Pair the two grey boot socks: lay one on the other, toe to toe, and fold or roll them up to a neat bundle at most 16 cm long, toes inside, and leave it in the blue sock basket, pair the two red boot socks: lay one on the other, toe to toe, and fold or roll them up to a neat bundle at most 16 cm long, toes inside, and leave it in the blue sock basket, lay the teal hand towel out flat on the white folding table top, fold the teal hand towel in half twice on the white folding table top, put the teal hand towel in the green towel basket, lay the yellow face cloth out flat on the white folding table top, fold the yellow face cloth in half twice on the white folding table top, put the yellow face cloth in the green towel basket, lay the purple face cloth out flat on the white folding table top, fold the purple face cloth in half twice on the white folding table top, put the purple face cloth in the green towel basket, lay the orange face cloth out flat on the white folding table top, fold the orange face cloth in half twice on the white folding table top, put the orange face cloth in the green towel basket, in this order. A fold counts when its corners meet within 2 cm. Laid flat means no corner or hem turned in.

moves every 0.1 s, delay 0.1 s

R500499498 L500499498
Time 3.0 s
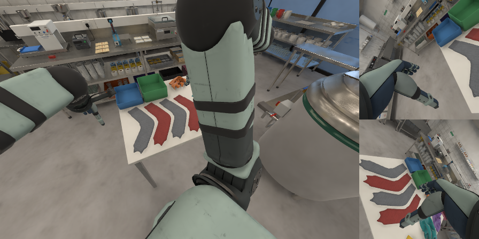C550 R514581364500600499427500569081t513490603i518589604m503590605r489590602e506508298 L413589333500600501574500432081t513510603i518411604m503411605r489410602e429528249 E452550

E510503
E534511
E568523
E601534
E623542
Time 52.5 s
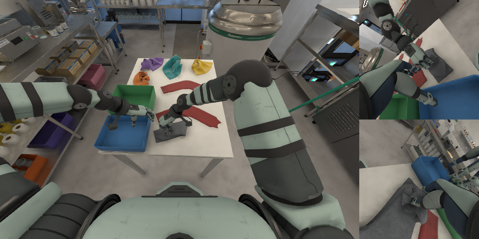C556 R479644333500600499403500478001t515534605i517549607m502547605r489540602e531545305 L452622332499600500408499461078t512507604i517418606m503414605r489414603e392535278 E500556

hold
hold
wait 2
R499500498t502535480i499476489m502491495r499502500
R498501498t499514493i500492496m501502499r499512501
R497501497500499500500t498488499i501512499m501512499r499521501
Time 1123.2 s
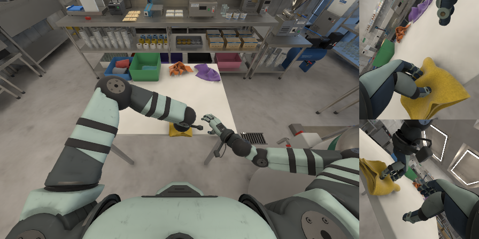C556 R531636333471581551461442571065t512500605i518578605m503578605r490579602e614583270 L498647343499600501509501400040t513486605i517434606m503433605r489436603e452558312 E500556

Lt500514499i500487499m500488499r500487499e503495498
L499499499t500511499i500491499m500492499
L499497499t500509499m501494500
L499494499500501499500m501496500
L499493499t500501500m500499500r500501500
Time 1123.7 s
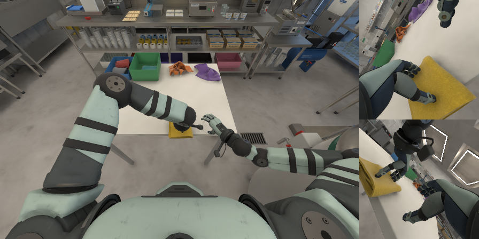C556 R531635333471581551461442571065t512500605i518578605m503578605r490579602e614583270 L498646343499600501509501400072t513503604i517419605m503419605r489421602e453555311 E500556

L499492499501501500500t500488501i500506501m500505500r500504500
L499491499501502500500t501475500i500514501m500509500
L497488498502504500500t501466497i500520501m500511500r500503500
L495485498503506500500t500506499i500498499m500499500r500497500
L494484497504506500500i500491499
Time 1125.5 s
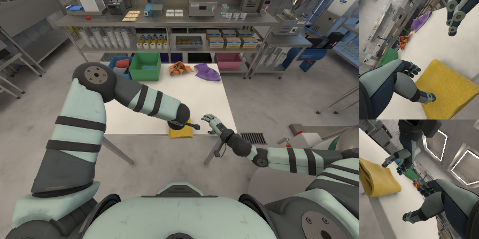C556 R531635333471581551461442571067t512500605i518579605m503579605r490580602e614583270 L495637342500600507498507400067t513500604i517421605m504421605r489421602e447548310 E500556

R492500496501500500500 L489498492505510498500
R490500496501500501500 L487499490506513498500
R489500495502500501500 L487499489507514498500
R488500494 L488499489507515498500
R488500494502500500500 L490499488507515498500
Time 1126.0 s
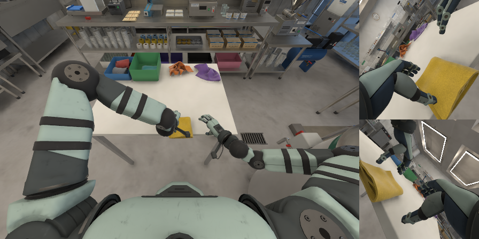C556 R527635332470580552461440570073t512496605i518582605m503582605r490583602e612586273 L491637339505599516480516403074t513504604i518418605m504418605r489417602e436547309 E500556

R486500494502500501500 L491499487507515498500
R486500494502500501500 L493500487507515497500
R485501493502500501500 L495500488508514496500
R485501493502500501500 L497500488509511495500
R486502493502500501500 L501501488509508494500e461540491
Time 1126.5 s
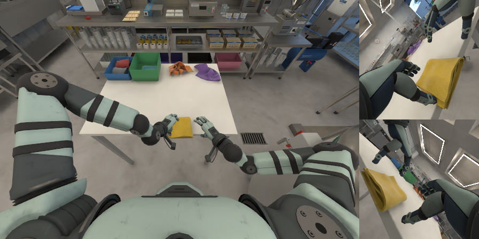C556 R520636329469578555462437568073t512496605i518582605m503582605r490583602e608592279 L487637333514595526456530415074t513504604i517418605m504418605r489417602e414552306 E500556

R488503493503500501500 L502502489508505494500e467548492
R488503493 L503502490508503494500e479554493
R488504493502500501500 L502503491509502494500e488560493
R487506492503501502500 L499506491511502494500e494567490
R486508491503501502500 L498509491512502493500e497568484
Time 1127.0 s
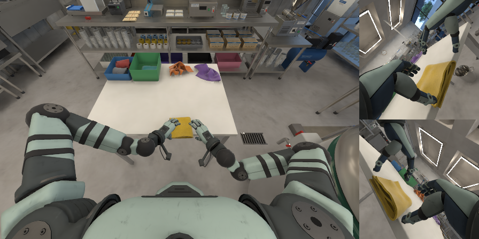C556 R514638326468575557463434565073t512496605i518582605m503582605r490583602e602602282 L488638328525589538453546424074t513504604i517418605m504418605r489417602e401577303 E500556

R488511493504500502500e488524496 L498512493514500492500e501560482
R492514496505500502500e493521490 L499515495514500491500e503550481
R495519498504500502500e494519491 L500518496513499492500e503544479
R497520501504500502500 L500519498511498493500e503537479
R498518502504500502500 L500516498508498495500e503528483
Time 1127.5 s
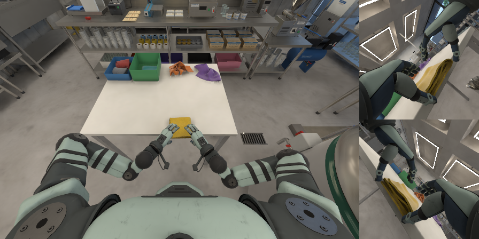C556 R508644324465570562466429561073t512496605i518582605m503582605r490583602e596614280 L487645326536575555459566437074t513504604i517418605m504418605r489417602e400606293 E500556

R499512501 L500511499505499497500e502517488
R499506500501500501500 L501505499503500498500
hold
hold
L500500499
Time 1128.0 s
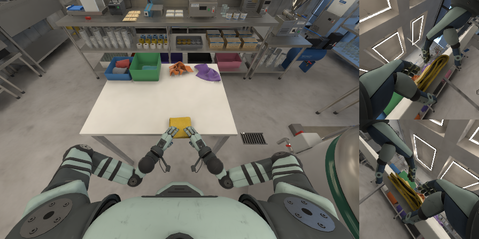C556 R508650325464567565467425558073t512496605i518582605m503582605r490583602e593617280 L487650326539568562464573442074t513504604i517418605m504418605r489417602e401615288 E500556

hold
R500499499
hold
R501499499 L501499500
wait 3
R499500501 L501500500500499500500
R498500503 L502500502e501505496
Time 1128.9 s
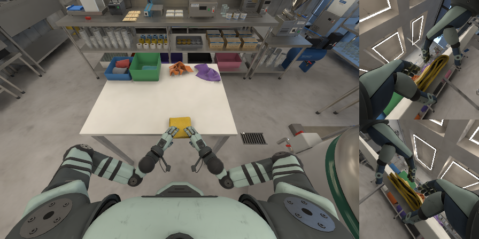C556 R508650325464567565467426558073t512496605i518582605m503582605r490583602e593617280 L487650326539568562464573442074t513504604i517418605m504418605r489417602e401614288 E500556

R497500506 L503500505501498500500e501506495
R496501508500501500500 L504500508501498500500e503506497
R495500509 L506500509501498499500e505506499
R494499509 L505500509e505505499
R495497509 L505497508500499500500e503503500
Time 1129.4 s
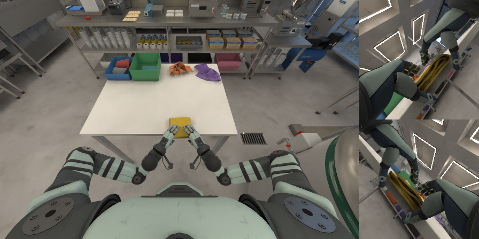C556 R506651329464567565468426559073t512496605i518582605m503582605r490583602e592617282 L489651329537567564466574442074t513504604i517418605m504418605r489417602e403618287 E500556

R496496508 L504495508e502501501
R496495506 L503495506
R497496503 L502496503
R498497501500500500500i501501500 Li501499500
Ri502502500 L501499499
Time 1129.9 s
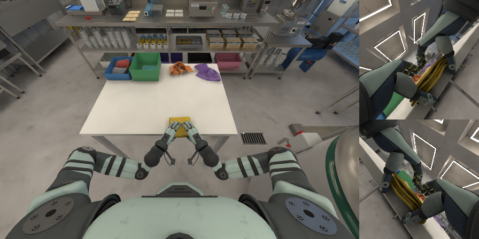C556 R504649333465567565468426559073t512496605i516581605m503582605r490583602e590616284 L491649333537567564467574441074t513504604i516418605m504418605r489417602e403618287 E500556

Li502498500
Li503499500
Rt500501500i502500500m500498500r500498500 Lt500497500i502501500m500502500r500502500
R498498498t500505500i501496500m500495500r500494500 L502498498t500494500i502504500m500505500r500506500
R498496497m500495500 L502495498t500494500i501505500m500505500
R498494497t500504500i501497500m500495500r500494500 L502494498501501500500t500494500i501504500m500505500r500506500
R499494498t500504500i501497500m500495500r500494500 L501494498t500494500i501504500m500505500r500505500
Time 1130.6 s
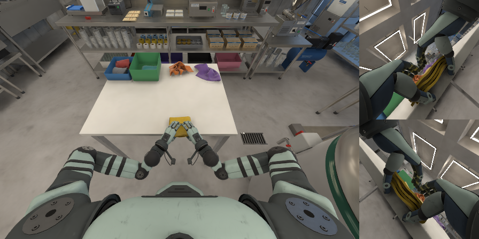C556 R504648333465567565468426559065t512500605i516577606m503578605r490578602e590616284 L491648333537567564467574441065t513499604i517422605m504421605r490422602e403617287 E500556

R500494498t500504500i501497500m500495500r500494500 L500495498t500494500i501504500m500505500r500506500
R500495498t500504500i501497500m500495500r500495500 L500495498t500494500i501504500m500505500r500505500
R500496498t500504500i501497500m500495500r500495500 L499496498t500495500i501505500m500505500r500505500
R501496498t500504500i501497500m500495500r500495500 L499496498t500495500i500505500m500505500r500505500
R502498498t500504500i500497500m500495500r500495500 L499498498t500495500i500505500m500505500r500505500
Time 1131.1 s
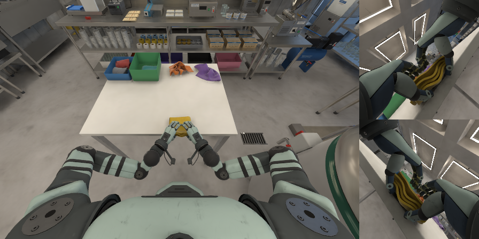C556 R504646332464567565468426559054t512505605i517572606m503571605r490570602e591615284 L491646333537567565467575442051t513491604i517428605m504429605r490430602e403617287 E500556

R501500498t500504500i500496500m500495500r500495500 L499500497i500505500m500505500r500505500
R501502497t500504500i500496500m500495500r500495500 L498502497t500496500i500505500m500505500r500505500
R501502497t500504500i500496500m500495500r500495500 L498502497t500496500i500505500m500505500r500505500
R501502497t500504500i500495500m500495500r500495500 L499502498t500496500i500505500m500505500r500505500
R501502497t500504500i500495500m500495500r500495500 L499501497t500496500i500505500m500505500r500505500
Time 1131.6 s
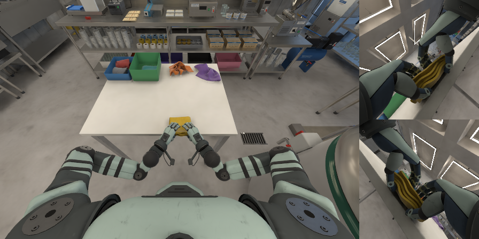C556 R505646332465567565468426559042t512511605i518567606m503564605r490563602e591615284 L490646332537567565467575442037t513486604i517436605m504436605r490437602e402617287 E500556

R501502497t500505500i500494500m500495500r500495500 L499501497t500496500i500505500m500505500r500505500
R501501498t500505500i500494500m500495500r500496500 L499501497t500496500i500505500m500505500r500505500
R501501498t500505500i500494500m500495500r500495500 L499502498t500496500i500505500m500505500r500505500
R501502497t500505500i500493500m500495500r500496500 L499502498t500496500i500505500m500505500r500505500
R501502497t500505500i500493500m500495500r500495500 L499502497t500496500i500505500m500505500r500505500
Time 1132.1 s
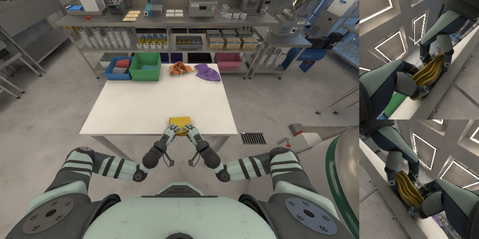C556 R505647331465567565468426559028t512517605i518558606m503556605r490556602e591615283 L490647331537567565467575442024t513480604i517444605m504444605r490445602e402617286 E500556

R501502497t500505500i500493500m500495500r500495500 L499501497t500496500i500505500m500505500r500505500
Rt500506500i500493500m500495500r500495500 L499501497t500495500i500506500m500505500r500505500
R501501498t500506500i500493500m500495500r500495500 L499502497i500506500m500505500r500505500
R501502497t500506500i500492499m500495500r500495500 Lt499495500i500507500m500505500r500505500
R502502497t500507500i500491499m500494500r500495500 L499501498t499494500i500508500m500506500r500505500
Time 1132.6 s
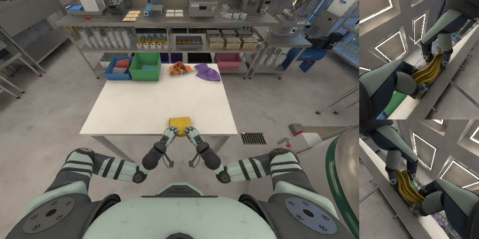C556 R505648330464567565468426559014t513523605i518550607m503549606r490548602e591616283 L489648330537567565467575442013t513476605i518450606m504450606r490452602e402618286 E500556

R501501498t500509499i500490498m500493499r500495500 L499501498t500493499i500509498m500506499r500505500
R501501498t500504499i499495499m500493499r500495500 L498501498t500496499i500510497m500507499r500506500
Ri499496498m500492498r500495500 L498501498i500506499m500508499r500506499
Rt500511498i499492498m500496498r500495499
R502502499t500517496i499490497m500496497 L498502498t500489498i499507498m500502498
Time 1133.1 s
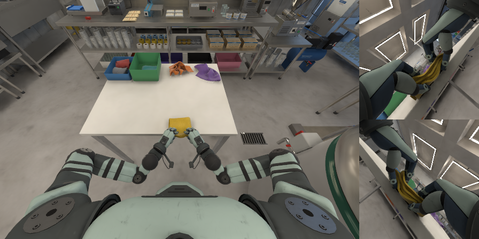C556 R506649329464567565468425558011t513522606i518547607m503545607r490542603e591616282 L489648330537566565467575442011t513479606i519455606m504456607r489458603e402618285 E500556

Rt501521494i499488496m501495496r500497499 Lt500485497i498510497m500503497
Rm501494497 Lt500481495i498513495m500505496r501503499
Lt501481495
Rr501496498 Lt501482495
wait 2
R502498498498501499500 L498498499499500501500
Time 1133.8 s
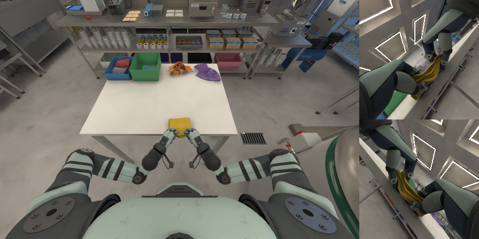C556 R506649329464566566468425558008t514525606i519546607m504546607r489541603e591616282 L489649330537566565467575443009t513476606i518454607m503455606r489459603e402618285 E500556

R502492499497501499500 L498492499498499501500
R501483502496501500500 L498483501496499501500
R501475504494501500500 L498475504494500501500
R501469509493500500500 L499468509493500501500
R501465514492499499500 L499465513492500500500r501503499e487468512
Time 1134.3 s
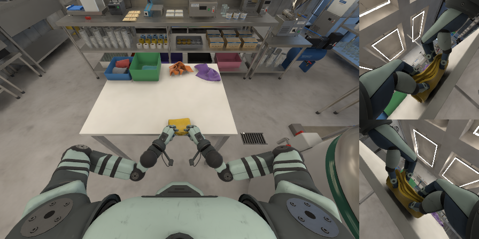C556 R506641330465571561469430564008t514526606i519546607m504546607r489539602e593613284 L489641330537571560466570438008t513475606i518454607m503455606r489460603e400614287 E500556

R500464517491500499500e516457512 L499464517491500500500
R499465518492500500500 L498465518492500501500
R499467520492500500500 L498467520493500501500
R498469522492499500500 L497470521493500501500e489433510
R499472524494500500500e500441510 L496473524494500501500e494439506
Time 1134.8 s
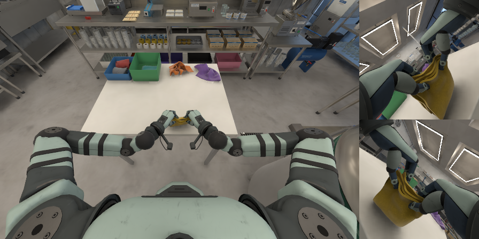C556 R505624340465579550468440573008t514525606i519546607m504545607r489539602e600591290 L489624340536579550466561428008t513475606i518454606m503455606r490461603e393592294 E500556

R500474525e498465507 L495475525496500500500e499454504
R499475527498501499500 L495476527497499500500
R498477528e488467509 L496477529
R497478530499500500500e486468510 L495479531499500501500
R497479532e488480508 L494480531
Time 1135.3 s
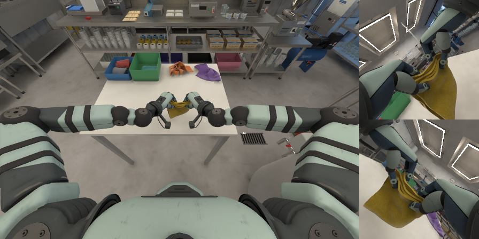C556 R504611355465581547469443576008t514525606i519546607m504545607r489539602e597569294 L487611355536581546467557425008t513476606i518454606m503455606r490461603e393569297 E500556

R496479532e487488509 L495479532
R496482533499500499500e486491509 L495482533499500500500
R496483533 L495483533
R495483533 L494484533
R495484533 L494485533
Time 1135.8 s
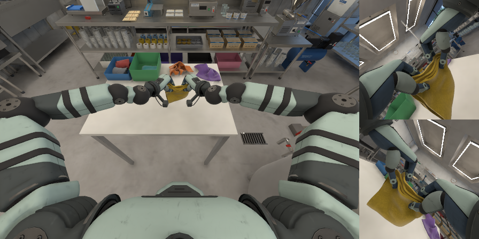C556 R502602372465582545469444577008t514525606i519546607m504545607r489539602e590562299 L485602372536582545466556425008t513476606i518454606m503455606r490461603e397563298 E500556

R495485532 L494486532e511500508
R494486533 L494486533
R494487534 L493487534
R494487534 L493488534
R493488534 L493489534
